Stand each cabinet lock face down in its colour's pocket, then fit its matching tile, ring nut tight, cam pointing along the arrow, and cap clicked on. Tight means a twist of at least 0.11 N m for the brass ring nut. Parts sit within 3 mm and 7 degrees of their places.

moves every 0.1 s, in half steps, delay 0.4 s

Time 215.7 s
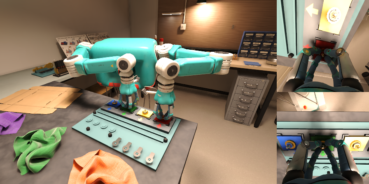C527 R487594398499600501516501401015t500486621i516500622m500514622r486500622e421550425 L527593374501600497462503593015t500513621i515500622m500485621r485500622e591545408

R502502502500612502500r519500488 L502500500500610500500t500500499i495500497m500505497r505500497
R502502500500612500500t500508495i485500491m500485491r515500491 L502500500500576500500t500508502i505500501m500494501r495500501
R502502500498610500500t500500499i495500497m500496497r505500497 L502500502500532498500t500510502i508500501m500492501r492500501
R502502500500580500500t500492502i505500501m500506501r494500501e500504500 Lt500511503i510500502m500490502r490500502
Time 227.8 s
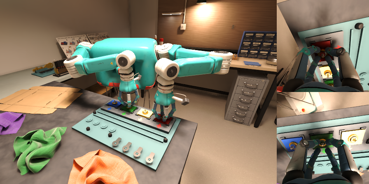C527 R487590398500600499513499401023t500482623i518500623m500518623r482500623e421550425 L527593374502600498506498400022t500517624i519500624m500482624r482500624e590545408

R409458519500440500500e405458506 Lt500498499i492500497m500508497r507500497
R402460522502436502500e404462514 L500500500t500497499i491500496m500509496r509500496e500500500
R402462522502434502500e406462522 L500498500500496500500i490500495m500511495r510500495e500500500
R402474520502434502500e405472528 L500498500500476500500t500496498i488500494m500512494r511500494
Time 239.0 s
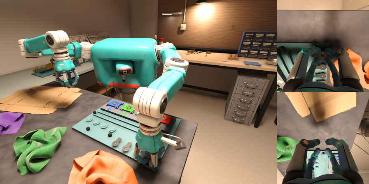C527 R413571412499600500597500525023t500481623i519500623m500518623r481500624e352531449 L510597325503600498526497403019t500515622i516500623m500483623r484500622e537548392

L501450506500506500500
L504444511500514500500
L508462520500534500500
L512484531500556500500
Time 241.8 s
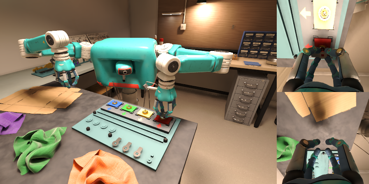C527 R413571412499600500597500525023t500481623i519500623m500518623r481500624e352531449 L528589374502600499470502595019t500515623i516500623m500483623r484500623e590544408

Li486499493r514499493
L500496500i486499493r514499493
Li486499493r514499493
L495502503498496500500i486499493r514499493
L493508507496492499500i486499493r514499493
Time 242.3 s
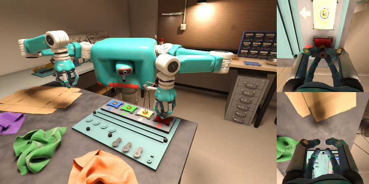C527 R413571412499600500597500525023t500481623i519500623m500518623r481500624e352531449 L528589374502600498470503595019t500515623i516500623m500483623r484500623e590544408

L495510505i486498493r514498493
L500508502i486498493r514498493
L500508502i486498493r514498493
L500508502i486498493r514498493
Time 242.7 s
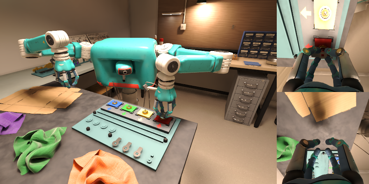C527 R413571412499600500597500525023t500481623i519500623m500518623r481500624e352531449 L528590374503600497469503595019t500515623i516500623m500483623r484500623e590544408

L500504502i486498493r514498493
L502502500i486498493m499516491r514498493
Li486498493m499516491r514498493
L500500502i486498493m499516492r514498493
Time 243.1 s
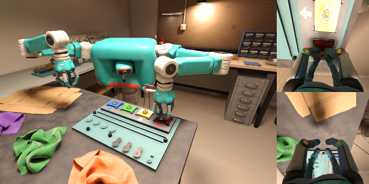C527 R413571412499600500597500525023t500481623i519500623m500518623r481500624e352531449 L527592374503600496467504594019t500515623i516500623m500483623r484500623e590545408

Li486498493m499516492r514498493
Li486498493m499516492r514498493
Li486498493m499516492r514498493
Li486498493m499516492r514498493
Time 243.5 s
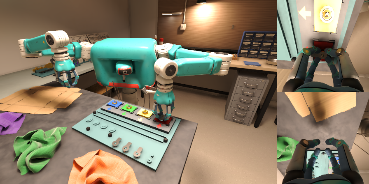C527 R413570412499600500597500525023t500481623i519500623m500518623r481500624e352531449 L527593374503600496467504594019t500515623i516500623m500483623r484500623e590546408

Li486498493m499516492r514498493
Li486498493m499516492r514498493
L500498502i486498493m499516492r514498493
L500488502502500502500i486498493m499516492r514498493
L500482502501498504500i486498493m499516492r514498493
L502488500i486498493m499516492r514498493
L502498500i486498493m499516492r514498493
L500506500i486498493m499516492r514498493
L500508502i486498493m499516492r514498493
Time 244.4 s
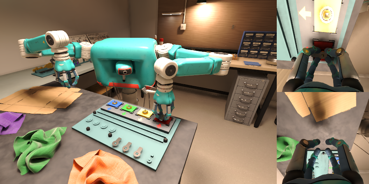C527 R413571412499600500597500525023t500481623i519500623m500518623r481500624e352531449 L527593374502600497467504594019t500515623i516500623m500483623r484500623e590546408

L500504502i486498493m499516492r514498493
L502502502i486498493m499516492r514498493
Li486498493r514498493
Li486498493r513498494
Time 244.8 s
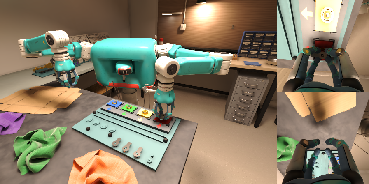C527 R413571412499600500597500525023t500481623i519500623m500518623r481500624e352531449 L527592374501600497466503594019t500515623i516500623m500483623r484500623e590546408

Li486498493r513498494
Li486498493r513498494
Li486498493r513498494
Li486498493r513498494
Li486498493r513498494
Li486498493r513498494
Lt500493497i489498495m500512494r510498495
Lt500498499i496499498m500504498r504499498
Lt500501500i501500500m500499500r499500500
Lt500502500i502500500m500498500r498500500
Lt500503500i503500500m500497500r497500500
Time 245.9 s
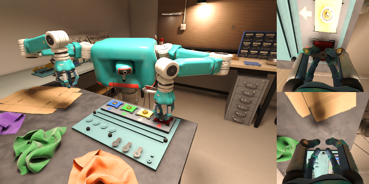C527 R413571412499600500597500525023t500481623i519500623m500518623r481500624e352531449 L527593374501600497466503594019t500515623i516500623m500483623r484500622e591546408

Lt500504500i503500500m500497500r496500500
hold
hold
Lt500502500i501500500
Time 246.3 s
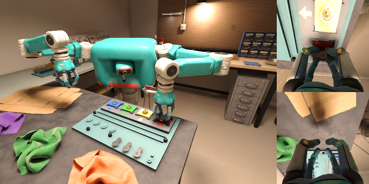C527 R413571412499600500597500525023t500481623i519500623m500518623r481500624e352531449 L527593374501600497466503594022t500517623i518500623m500481623r483500623e591546408

Li501500500r499500501
hold
hold
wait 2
L500482502t500499500i499500500
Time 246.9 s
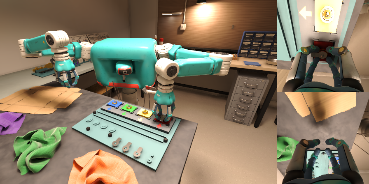C527 R413571412499600500597500525023t500481623i519500623m500518623r481500624e352531449 L527593374501600497466503594030t500522623i522500623m500478623r478500623e591546408

L500468502
L498466500500494500500
L495472495502486500500
L489484484502468500500
L481494474500446500500
L474498464500422500500
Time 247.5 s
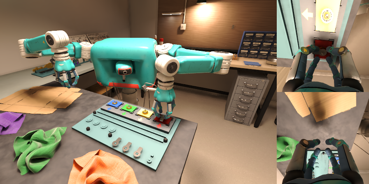C527 R413571412499600500597500525023t500481623i519500623m500518623r481500624e352531449 L527589374501600497465503594029t500521623i521500623m500478623r478500623e590545408

L468498457500406500500
L466498453500398500500
L466498453502396500500
L466498453500398500500
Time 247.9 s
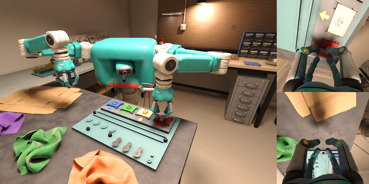C527 R413571412499600500597500525023t500481623i519500623m500518623r481500624e352531449 L524587370501600498438503578029t500521623i521500623m500478623r478500623e587544405

L464498452500398498500
L464498452500396500500
L466496453500396500500
L466498453500398500500
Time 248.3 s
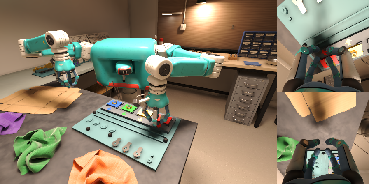C527 R413571412499600500597501525023t500481623i519500623m500518623r481500624e352531449 L517587359501600499401502513029t500521623i521500623m500478623r478500623e577545400

L464498452500398500500
L466498453500396500500
L468500455500398500500
L469506459500410498500
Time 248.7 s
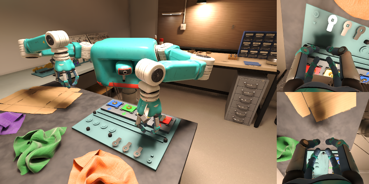C527 R413571412499600500597501525023t500481623i519500623m500518623r481500624e352531449 L510587348502600499421501439029t500521623i521500623m500478623r478500623e564545395

L474514466500426498500
L482524476498444500500
L491530484498462500500
L496524491500478500500
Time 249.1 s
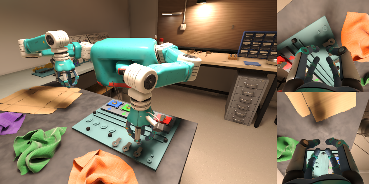C527 R413571412499600500597501525023t500481623i519500623m500518623r481500624e352531449 L502587337501600499485499401029t500521623i521500623m500478623r478500623e550544392

L496514497500490500500
L500506500
hold
hold
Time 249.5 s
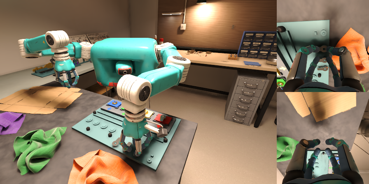C527 R413571412499600500597501525023t500481623i519500623m500518623r481500624e352531449 L499593332501600499522499403029t500521623i521500623m500478623r478500623e539546392

hold
L500496502
hold
hold
hold
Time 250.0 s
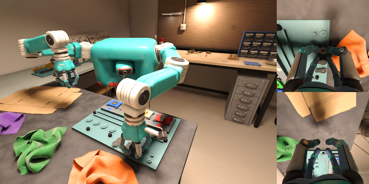C527 R413571412499600500597500525023t500481623i519500623m500518623r481500624e352531449 L499594331501600499525498403029t500521623i521500623m500478623r478500623e538547392

L504498499498498500500
L507500495
L507504495
L502506500
L502508502
L502508502
L502506500
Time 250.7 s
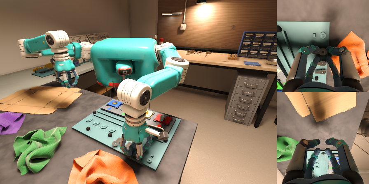C527 R413571412499600500597500525023t500481623i519500623m500518623r481500624e352531449 L500595330502600498526498403029t500521623i521500623m500478623r478500623e538547392

L500502502
L500498502
hold
Lt500496500i496500500m500504500r505500500
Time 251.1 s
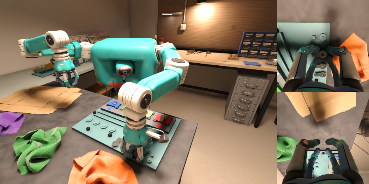C527 R413571412499600500597500525023t500481623i519500623m500518623r481500624e352531449 L500597330502600498526498403029t500521623i521500623m500478623r478500623e538548392

Lt500495500i495500500m500505500r506500500
Lt500495500i495500500m500505500
Lt500495500i495500500m500506500r506500500
Lt500499500i497500499m500503499r503500499
Lt500495497i491500495m500509495r509500495
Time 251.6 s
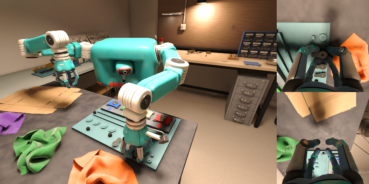C527 R413571412499600500597500525023t500481623i519500623m500518623r481500624e352531449 L500597330502600498526498403028t500521623i521500623m500479623r479500623e538548392

Lt500491495i486500492m500514492r514500492
Lt500490495i485500492m500515492r516500492
hold
Lr515500493
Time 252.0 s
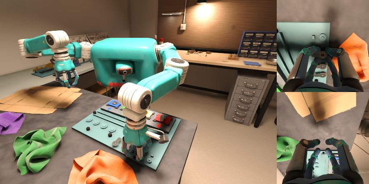C527 R413571412499600500597500525023t500481623i519500623m500518623r481500624e352531449 L500597330502600498526498403021t500517624i518500624m500482624r483500624e538548392

hold
hold
hold
hold
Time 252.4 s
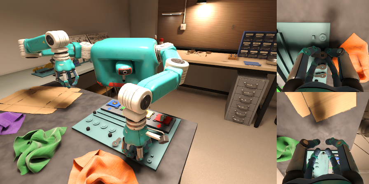C527 R413571412499600500597500525023t500481623i519500623m500518623r481500624e352531449 L500598330502600498526498403019t500515623i516500623m500483623r484500623e538548392

hold
L500494502
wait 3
L502484502
L502468502
L501452504500506500500
L500446510500516500500
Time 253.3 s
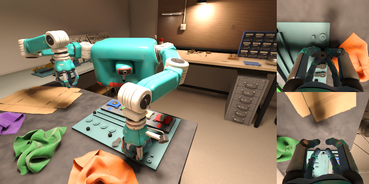C527 R413571412499600500597500525023t500481623i519500623m500518623r481500624e352531449 L500597330502600498526498403019t500515623i516500623m500483623r484500623e538548392

L504462523500534500500
L507484536500556500500
L513496549500580500500
L513496560500596500500
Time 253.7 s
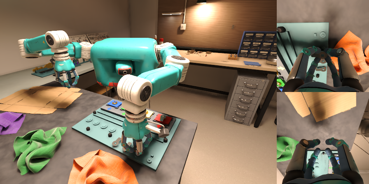C527 R413571412499600500597500525023t500481623i519500623m500518623r481500624e352531449 L500590331502600498522498403019t500515623i516500623m500483623r484500623e538545392

L514496566500604500500
L512496565500606500500
L512496565500606500500
L512496563500606500500
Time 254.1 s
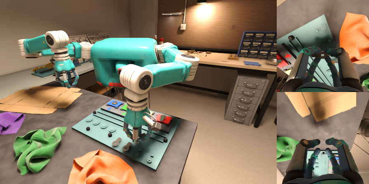C527 R413571412500600500597500525023t500481623i519500623m500518623r481500624e352531449 L501587339502600498474499404019t500515623i516500623m500483623r484500623e547544392

L514496564502604500500
L514496564502604500500
L514498564500606500500
L512498563500606500500
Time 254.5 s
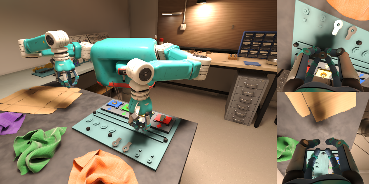C527 R413571412500600500597500525023t500481623i519500623m500518623r481500624e352531449 L503588354502600497412501452019t500515623i516500623m500483623r484500623e560545394

L512498563502606500500
L512496563502604500500
L511498557500592500500
L509502547500576498500
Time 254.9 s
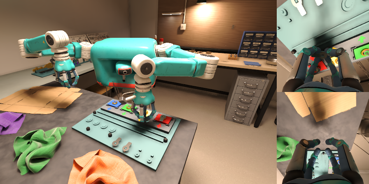C527 R413571412499600500597500525023t500481623i519500623m500518623r481500624e352531449 L506588367502600497404503529019t500515623i516500623m500483623r484500623e569545396

L508504534500556498500
L506504524502538500500
L504502513502522500500
L501500506500510500500
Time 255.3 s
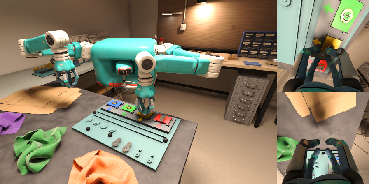C527 R413571412499600500597500525023t500481623i519500623m500518623r481500624e352531449 L508588380502600497449503586019t500515623i516500623m500483623r484500623e576546399

L499498504500504500500
hold
hold
hold
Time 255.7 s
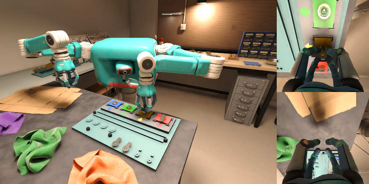C527 R413571412499600500597500525023t500481623i519500623m500518623r481500624e352531449 L509590384502600498472502596019t500515623i516500623m500483623r484500623e577546400

hold
L495500505498496502500
L491504506496494501500
L493506505
L498506502
L502508502
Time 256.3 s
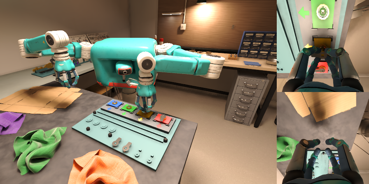C527 R413571412499600500597500525023t500481623i519500623m500518623r481500624e352531449 L509590385502600498473502596019t500515623i516500623m500483623r484500623e577546400

L502508502
L502506502
L500504502
hold
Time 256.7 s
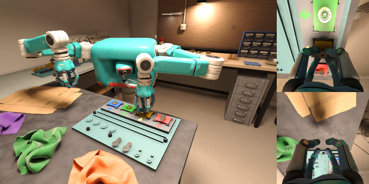C527 R413571412499600500597500525023t500481623i519500623m500518623r481500624e352531449 L507591385502600496471504596019t500515623i516500623m500483623r484500623e577547400

hold
hold
L500498502500500502500
hold
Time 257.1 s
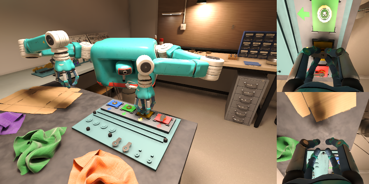C527 R413571412499600500597500525023t500481623i519500623m500518623r481500624e352531449 L508593385502600496471504596019t500515623i516500623m500483623r484500623e577548400

hold
L500490500
L500482502502498500500
L502488502
L502500500
L500506500
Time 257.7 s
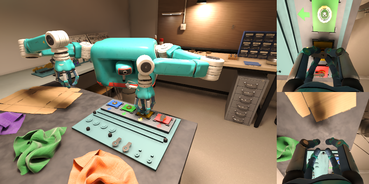C527 R413571412499600500597500525023t500481623i519500623m500518623r481500624e352531449 L507593385501600496471504596019t500515623i516500623m500483623r484500623e577548400

L500506500
L500504502
L502502502
hold
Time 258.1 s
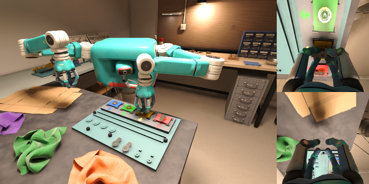C527 R413571412499600500597500525023t500481623i519500623m500518623r481500624e352531449 L508592385501600497470503595019t500515623i516500623m500483623r484500623e577548400

L500500502
hold
hold
hold
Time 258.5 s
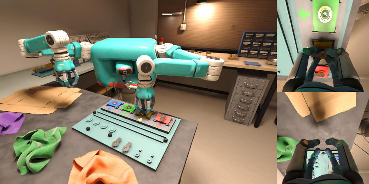C527 R413570412499600500597500525023t500481623i519500623m500518623r481500624e352531449 L508593385501600497470503595019t500515623i516500623m500483623r484500623e577549400

L502490502500500498500t500491495i486499493m501514493r514499492
L502484502
Li486499493m501514493r514499492
L500500500i486499493m501514493r514499493
L500506500i486499493m501514493r514499493
L500506500i486499493m501514493r514499493
L502504502i486499493m501514493r514499493
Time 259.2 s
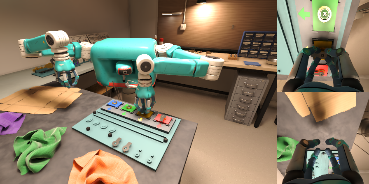C527 R413571412499600500597500525023t500481623i519500623m500518623r481500624e352531449 L508592385502600497470503595019t500515622i516500623m500483623r484500623e577548400

L502502502i486499493m501514493r514499493
Li486499493m501514493r514499493
Li486499493m502514493r514499493
Li486499493m502514493r514499493
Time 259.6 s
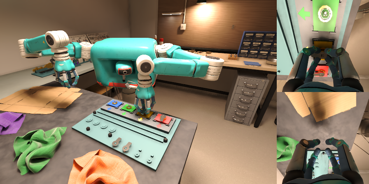C527 R413571412499600500597500525023t500481623i519500623m500518623r481500624e352531449 L508593385502600497470503595019t500515622i516500623m500483623r484500622e577548400

Li486499493m502514493r514499493
Li486499493m502514493r514499493
Li486498493m502514493r514498493
Li486498493m502515493r514498493
Li486498493m502515493r514498493
L500500502t500493497i489499495m501511495r510499495
Lt500498499i496500499m500504499r504500499
Lt500501500i501500500m500499500r499500500
L502502500t500502500i502500500m500498500r498500500
Lt500503500i503500500m500497500r497500500
Lt500503500i503500500m500497500r497500500
